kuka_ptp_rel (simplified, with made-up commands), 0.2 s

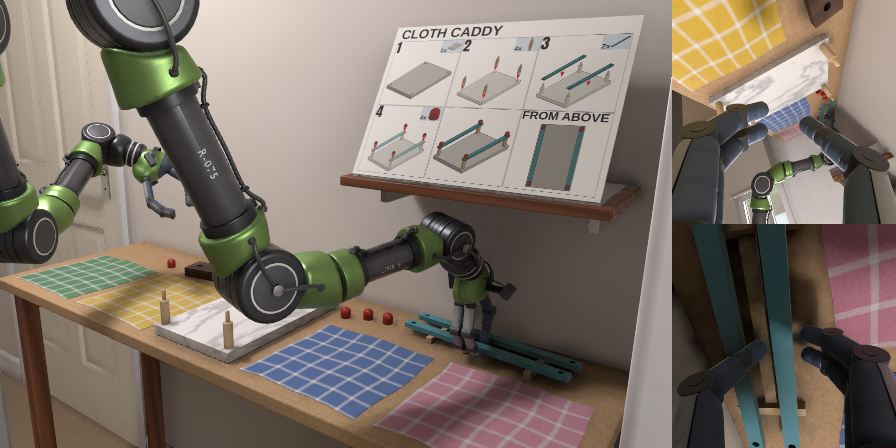R joints 21 16 81 8 -52 161, 625 -432 30, 9 -11 -99, -99 11 -10, 32, tips 0 -25 145, 12 24 147, -12 24 147. L joints 30 8 111 70 -91 153, 514 253 216, 9 -66 -74, 83 -36 42, 29, tips 0 24 145, 12 -23 147, -12 -23 147. Torso joints 665. Base. Camera -332 -792 501, 79 56 -24, 58 -81 1

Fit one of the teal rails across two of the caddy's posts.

R: PTP_REL {A1 -0.14, A2 0.67, A3 -1.07, A4 -0.45, A5 -0.56, A6 0.03}
R: GRIP(32.5)
L: GRIP(30.1)
